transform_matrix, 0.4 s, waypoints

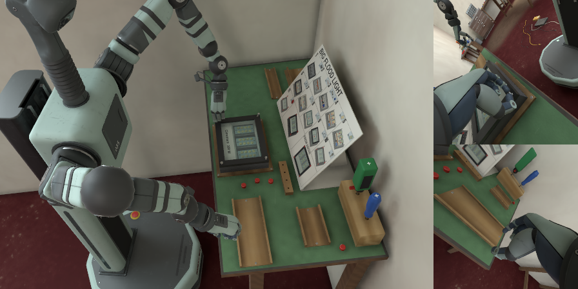R 444 -200 891, 0 1 -100, 99 12 0, 23, tips 12 14 104, 13 64 105, 5 37 62, -9 34 55. L 366 288 839, 0 0 -100, -4 100 0, 0, tips 15 -28 90, 16 -45 92, 6 -37 57, -8 -35 51. Base. Camera 536 -674 1869, -12 63 -77, 99 9 -8
right matrix: -0.118 0.993 -0.002 0.444 0.993 0.118 0.006 -0.200 0.006 -0.001 -1.000 0.891; gripper: 0.023; thumb: 0.012 0.014 0.104; index: 0.013 0.064 0.105; middle: 0.005 0.037 0.062; ring: -0.009 0.034 0.055
left matrix: -0.999 -0.038 -0.001 0.366 -0.038 0.999 -0.002 0.288 0.001 -0.002 -1.000 0.839; gripper: 0.000; thumb: 0.015 -0.028 0.090; index: 0.016 -0.045 0.092; middle: 0.006 -0.037 0.057; ring: -0.008 -0.035 0.051
base: 0.000 0.000 0.000

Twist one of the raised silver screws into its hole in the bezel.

right matrix: -0.118 0.993 -0.002 0.445 0.993 0.118 0.006 -0.200 0.006 -0.001 -1.000 0.891; gripper: 0.024; thumb: 0.013 0.014 0.104; middle: 0.005 0.036 0.062
left matrix: -0.999 -0.040 0.001 0.366 -0.040 0.999 0.000 0.288 -0.001 0.000 -1.000 0.836; thumb: 0.014 -0.031 0.089; index: 0.017 -0.043 0.091
base: 0.001 0.000 0.000
